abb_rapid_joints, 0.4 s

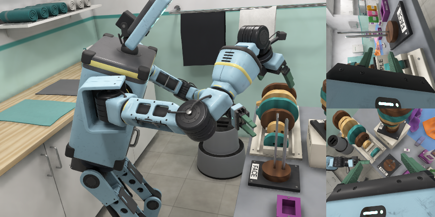R joints 110 35 -51 86 -100 93 7, 612 -182 377, 44 37 -82, 64 -77 -1, 110. L joints 66 25 -61 95 58 -22 69, 567 -53 113, 48 -84 -24, 7 31 -95, 44. Torso joints 448. Base. Camera 340 -1202 765, -11 90 -42, 99 7 -10
T_ROB_R: MoveAbsJ [109.7,34.7,-50.7,85.8,-100.3,93.3,7.3], vmax, fine, tool0;
T_ROB_R: g_MoveTo 110.0;
T_ROB_L: MoveAbsJ [65.9,24.6,-60.6,95.5,58.1,-22.2,69.0], vmax, fine, tool0;
T_ROB_L: g_MoveTo 44.3;
Set_torso [447.9];
Set_base [0.0,0.0,0.0];

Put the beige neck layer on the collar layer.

T_ROB_R: MoveAbsJ [109.8,34.7,-50.6,85.7,-100.3,93.4,7.3], vmax, fine, tool0;
T_ROB_L: MoveAbsJ [73.3,28.3,-62.8,98.7,53.3,-36.9,69.1], vmax, fine, tool0;
T_ROB_L: g_MoveTo 41.3;
Set_base [-0.1,-0.1,0.0];
